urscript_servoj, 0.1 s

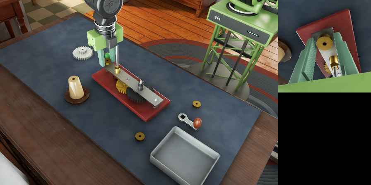R joints 7 44 94 0 42 -91, 906 -109 71, 0 0 -100, -99 11 0, 33. Torso joints 583. Camera 1302 413 606, -51 -46 -73, -71 71 5
servoj([0.1282, 0.7699, 1.6468, -0.0009, 0.7275, -1.5880])
rq_move(173)
set_torso([0.583])

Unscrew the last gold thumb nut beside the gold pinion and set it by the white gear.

servoj([0.1285, 0.7699, 1.6468, 0.0007, 0.7276, -1.2405])
